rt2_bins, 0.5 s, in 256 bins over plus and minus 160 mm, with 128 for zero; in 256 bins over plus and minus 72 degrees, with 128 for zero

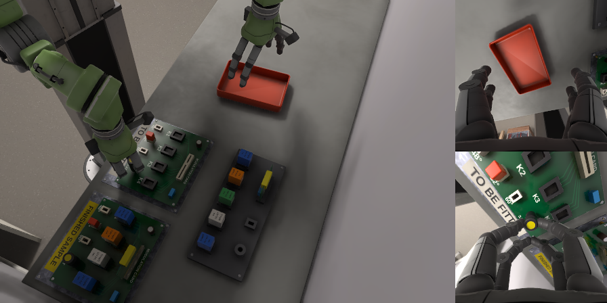R 361 -213 50, 0 -1 -100, 98 -21 0, 15, tips 18 -15 146, 18 16 146, -18 4 147, -18 -5 146. L 422 180 127, 0 0 -100, 0 -100 0, 126, tips 18 74 147, 18 -74 147, -18 -74 147, -18 74 147. Base. Camera 760 -361 766, -30 40 -87, 75 66 4

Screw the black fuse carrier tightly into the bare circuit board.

0 121 132 128 128 128 73 255 128 130 127 128 126 126 128 126 125 128 131 126 128 128 128 128 128 128 0 128 128 128 128 128 128 128 128 128 128 128 128 128 128 128
